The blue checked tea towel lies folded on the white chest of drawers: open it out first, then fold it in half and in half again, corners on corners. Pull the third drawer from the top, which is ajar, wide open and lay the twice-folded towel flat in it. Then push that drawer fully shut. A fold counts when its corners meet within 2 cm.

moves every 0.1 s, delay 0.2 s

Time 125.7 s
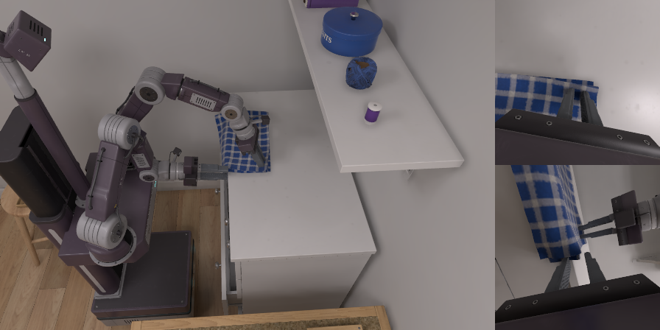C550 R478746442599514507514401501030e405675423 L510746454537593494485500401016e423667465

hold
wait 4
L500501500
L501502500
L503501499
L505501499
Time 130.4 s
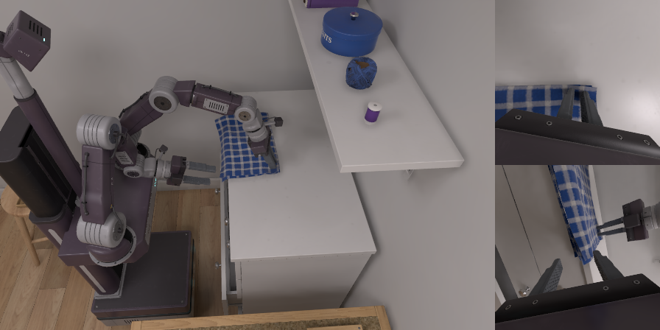C550 R464750442593534510534406502064e397667414 L520747452537593494485500401016e433675463

hold
hold
hold
hold
hold
R503499494500502499460 L501504499
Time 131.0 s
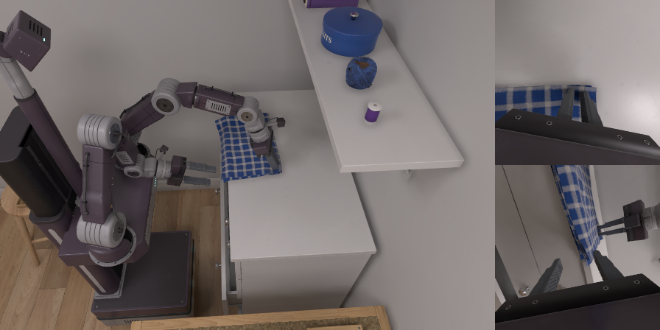C550 R464750442593534509534406502064e397667415 L522747451537593494485500401015e434676463

R506498488499505499500 L501503499
R510497482497508498500 L500502499
R513497479497509497500 L499501499
R514497483498507497500 L499500499
R515498491499504497500
R515498496500501496500
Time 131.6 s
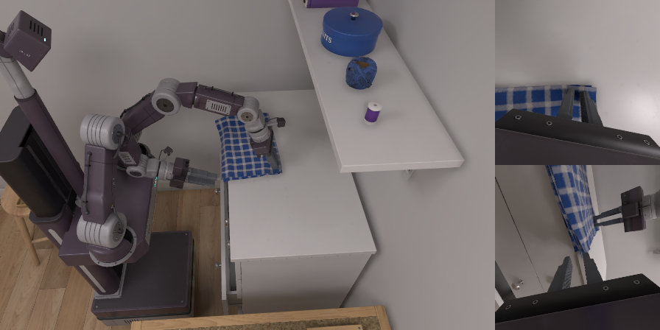C550 R468749435595532499532405502024e399668415 L522747451537593494485500401015e434676463

R515498499500500497500
R512499500500500498500
R508499500500500498500
hold
hold
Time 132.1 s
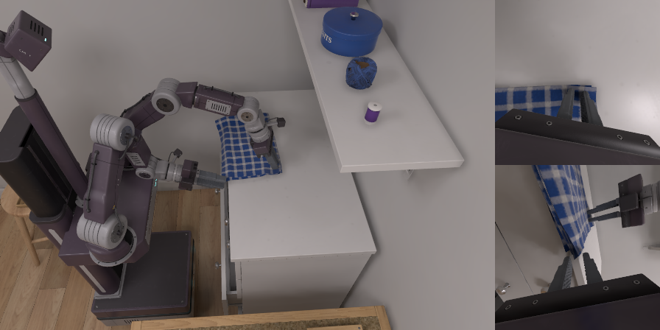C550 R476749433596527495527404502024e404670417 L522747451537593495485500401015e434676463

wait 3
R499500500
hold
hold
R499499499
hold
R499499499500500500492
hold
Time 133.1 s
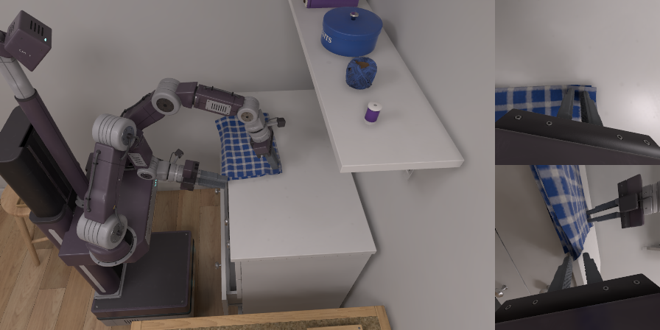C550 R477749433596526496526403502024e404671417 L522747451537593495485500401015e434676463

hold
R499499499500500500493
R499499498
R500499499500500500497
R500499499
